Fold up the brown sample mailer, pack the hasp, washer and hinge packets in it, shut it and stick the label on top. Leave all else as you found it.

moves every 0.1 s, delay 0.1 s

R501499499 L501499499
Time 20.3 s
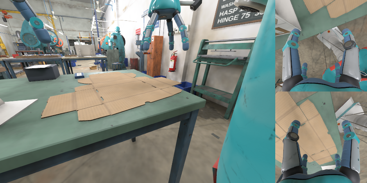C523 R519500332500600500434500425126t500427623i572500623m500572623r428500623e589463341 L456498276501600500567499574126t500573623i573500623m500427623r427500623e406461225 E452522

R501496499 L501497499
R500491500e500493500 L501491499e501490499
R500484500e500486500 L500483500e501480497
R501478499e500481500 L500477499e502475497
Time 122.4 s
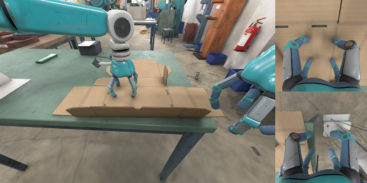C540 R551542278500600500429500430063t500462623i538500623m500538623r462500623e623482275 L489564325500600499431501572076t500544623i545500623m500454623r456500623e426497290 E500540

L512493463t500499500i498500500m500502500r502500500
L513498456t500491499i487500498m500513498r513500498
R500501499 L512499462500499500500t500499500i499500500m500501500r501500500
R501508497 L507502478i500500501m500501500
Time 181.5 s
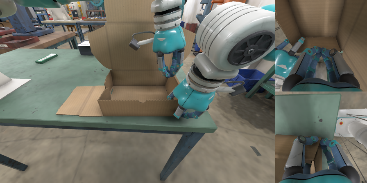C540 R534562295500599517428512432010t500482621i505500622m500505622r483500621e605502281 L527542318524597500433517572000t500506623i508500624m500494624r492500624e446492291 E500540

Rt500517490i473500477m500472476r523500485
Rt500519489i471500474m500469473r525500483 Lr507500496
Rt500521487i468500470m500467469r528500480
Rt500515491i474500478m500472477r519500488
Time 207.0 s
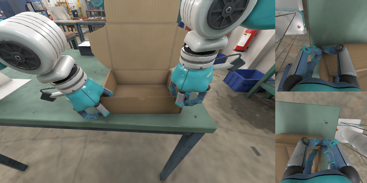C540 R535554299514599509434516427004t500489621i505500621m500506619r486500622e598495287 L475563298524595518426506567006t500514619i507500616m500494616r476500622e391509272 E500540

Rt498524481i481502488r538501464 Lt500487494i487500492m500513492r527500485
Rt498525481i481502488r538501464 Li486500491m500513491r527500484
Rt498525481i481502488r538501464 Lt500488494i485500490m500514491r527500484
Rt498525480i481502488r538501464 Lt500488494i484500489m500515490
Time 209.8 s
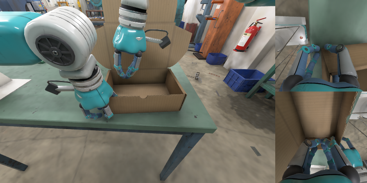C540 R486541319479598500433486427003t500492624i506500625m500508625r476500623e562491293 L476564297499599517427488567021t500521623i513500623m500486623r475500623e404507280 E500540

R493499504t500504499i496500498m500495498r501500500 Li509500500m500492500r504500500
Rt500504499r505500500
hold
Rr504500500
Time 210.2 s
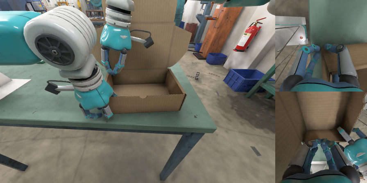C540 R481540322476597498434482427001t500493625i507500625m500508625r479500623e560491293 L476563297499599517427488567026t500521623i518500623m500482623r478500623e404507280 E500540

Rt500504498r505500500
Ri496500498r505500500
Rr505500500 Lt500495500i495500500m500505500r505500500
Rm500496498r505500500 Li495500500
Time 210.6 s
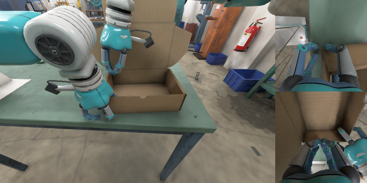C540 R482541322476597499433482427001t500493625i507500625m500507625r484500623e560491293 L476563297499599517427488567029t500521623i521500623m500479623r479500623e404507280 E500540

Rt500503498i496500498r505500500 Lt500495500m500505500r505500500
Rr505500500 Lt500495500i495500500m500506500r505500500
Rr505500500 Lt500495500i495500500m500506500r506500500
Rr505500500 Lt500495500i495500500m500506500r503500500
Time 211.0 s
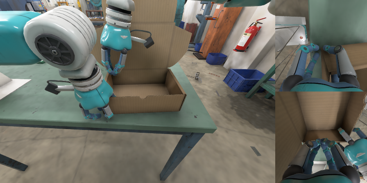C540 R482541322476597499433482427001t500493625i507500625m500507625r489500623e560491293 L476563297499599517427488567016t500515623i516500623m500485624r484500624e404507280 E500540

Ri497500498r506500499 Lt500500499i495500500m500506500r500500499
Rr507500499 Lt500501499i495500500m500506499
Rt500504497i493500496m500494496r505500497 Li495500500m500506499
Rt500505496i491500495m500491495r506500496 Li494500500m500506500
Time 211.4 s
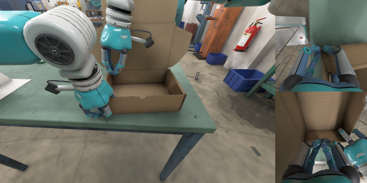C540 R482541322476597499433482427001t500493625i507500625m500507625r492500625e560492293 L476563297499599517427488567010t500515623i511500623m500492623r484500623e404507280 E500540

Rr506500496 Li494500500m500505500
Li494500499
Rm500492496 Lt500492496i487500491m500513491r512500494
Ri492500496 Lt500484491i477500482m500523482r523500487
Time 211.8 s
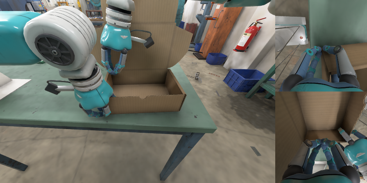C540 R482541322476597499433482427000t500493623i507500624m500507624r492500623e560491293 L476563297499599517427488567008t500515623i508500625m500494625r483500623e404507280 E500540

Lt500481488i473500477m500528476r527500482
Lt500483490i474500479m500527478r525500484
Ri493500496
Rm500493496 Lt500483489i473500478m500529475r526500482
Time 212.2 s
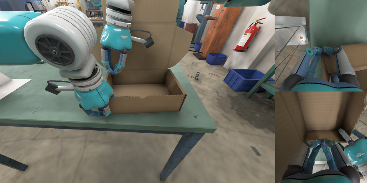C540 R482541322476597499433482427000t500493623i507500624m500507624r492500623e560491293 L476563297499599517427488567003t500511621i505500622m500495623r487500622e404507280 E500540

Li473500477r527500481
Lt500482489i472500477m500530474
Rt500504498 Lt500480486i470500473m500532470r530500477
Lt500479485i468500470m500534467r531500475
Lt500478484i468500469m500534466r532500474
hold
Ri494500496
Rt500504497m500494496 Lt500482488i472500476m500530473r527500480
Lt500488493i479500484m500524482r521500487
Lt500492495i484500489m500519487r515500491
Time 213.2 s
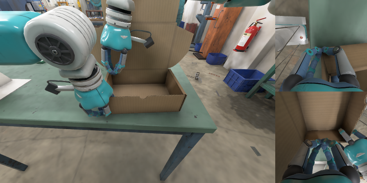C540 R482541322476597499433482427001t500493623i507500624m500507624r492500623e560491293 L476563297499599517427488567003t500511621i505500622m500495623r487500622e404507280 E500540

Lt500494497i488500492m500515490r512500494
Lt500496498i490500494m500512493r509500496
Lt500497499i491500495m500510494r507500497
Lt500497499i492500496m500509495r506500497
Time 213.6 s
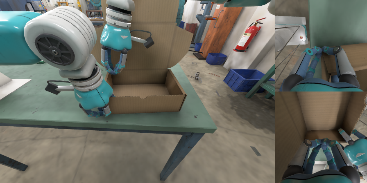C540 R482541322476597499433482427001t500493623i507500623m500507623r492500623e560491293 L476563297499599517427488567004t500512622i506500622m500495623r486500622e404507280 E500540

R497500499 Lt500498499i493500497m500508496r505500498
R489503500500499500500t500503498m500494497 Lt500499499i495500497m500506496r504500498
R484505501501498500500i495500497 Li495500498m500506497r503500499
R485506500501498500500
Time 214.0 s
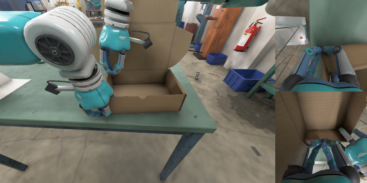C540 R478542322476597498434482427001t500493623i507500623m500507623r492500623e556492292 L476563297499599517427488567006t500513622i507500623m500494623r486500623e404507280 E500540

R490506500500499500500 Lm500506497
R496505500m500495497 Li495500497r504500498
R499505499
R501506499
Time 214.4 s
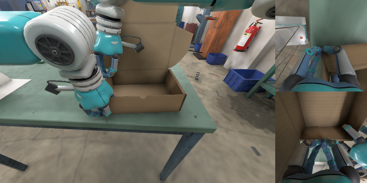C540 R475545322476597498435482426001t500493623i507500623m500507623r492500623e552492291 L476563297499599517427488567006t500513622i507500623m500494624r485500623e404507280 E500540

R501505499
R501504499
R502505500
R502505500
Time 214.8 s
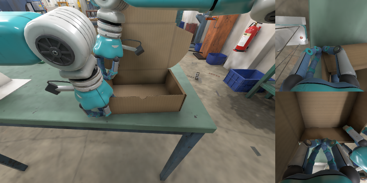C540 R475546322475597498435482426001t500493622i507500623m500507623r492500623e552493291 L476564297499599517427488567006t500513622i507500623m500494624r485500623e404508280 E500540

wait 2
R502507500
R502508500
R503510500
R503512500
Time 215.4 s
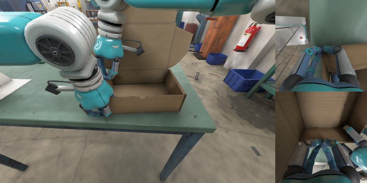C540 R475546323475597499436482426001t500493622i507500623m500507623r492500623e553494291 L476564298499599517427488567006t500513622i507500623m500494624r485500623e404508281 E500540

R504513500i496500497
R504515500m500495498
Lt500499500
hold
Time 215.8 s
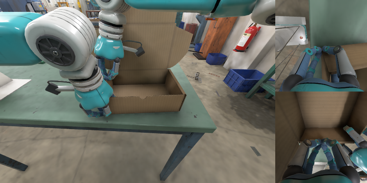C540 R475547323474597499436482426001t500493622i507500623m500507622r492500622e553494291 L476564298499599517427488567006t500513622i507500623m500494624r485500623e404508281 E500540

hold
R502510500 Lt500492496i486500492m500515491r514500493
R502505500 Lt500484490i475500481m500526479r526500483
R501501500 Lt500477483i466500468m500535466r535500471
R500498500 Lt500483489i473500478m500528477r527500481
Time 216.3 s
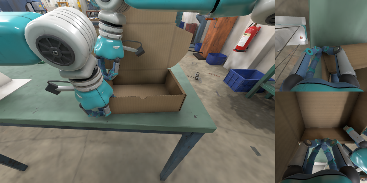C540 R475546322475597498436482426001t500493622i507500622m500507622r492500623e553494291 L476564297499599517427488567003t500511621i506500622m500495623r487500622e404508280 E500540

R500495499 L500498500t500495498i491500495m500510494r509500495
R500493499t500502498i496500498m500496498r505500498 L501498500t500502501i502500501m500499500r498500500
R500492499t500496500i503500500m500502499r499500499 L501498501501499500500t500504501i504500501m500497501r497500501
R501492500t500485500i515500501m500515500r489500500 Lt500504500i504500500m500497500r496500500
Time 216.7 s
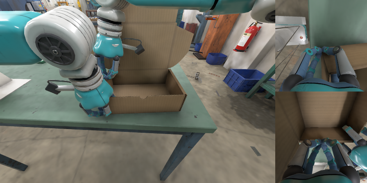C540 R475545322476597498435483426002t500492622i507500622m500507623r492500623e553493291 L476563298499599517427488567005t500512622i507500623m500494623r485500623e404507280 E500540

R502493500t500479500i523500501m500522500r482500500 L500498501500499500500t500505500i504500500m500496500r496500500
R502494499m500520501r483500501 L500498501500498500500t500511500i514500500m500484499r488500500
R502495499t500490500i513500500 Lt500510501r489500500
R502496499t500497500i505500499m500505500 L500499499t500505501m500487500r494500500
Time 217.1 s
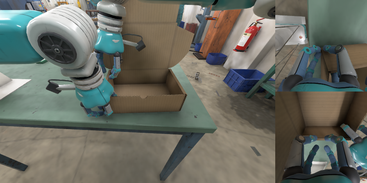C540 R476543322476597498435483426040t500473622i527500624m500526623r477500623e554492291 L476563298499598517426488566021t500521622i515500623m500486623r478500623e404507281 E500540

R501497499t500500501i501500500m500501500 Li506500500r501500500
Ri499500500m500499500 Lr503500500
Rt500501500
Rt500501500
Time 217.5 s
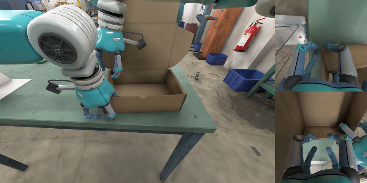C540 R476542322476597498435483426043t500472623i529500623m500528623r474500624e554492292 L476563298499598517425488565034t500523623i523500623m500476623r476500623e404508281 E500540

R502496499t500501500i499500500m500499500 L500498499t500502500i502500500m500498500r499500500
R510484495i499500500 L500495498
R521473491t500495500i504500500m500505500r494500500 L500490498
R534480490500502497500i505500500r493500500e534492507 L500482497
